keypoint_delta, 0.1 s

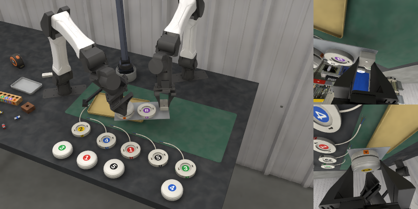R -135 839 922, 59 79 17, -26 -1 97, 74. L 32 854 956, 0 88 -47, 100 1 3, 34. Camera 944, 0 67 75, 100 0 0

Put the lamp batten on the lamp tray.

R500501500499499505502499495 L500500500491500500511500501
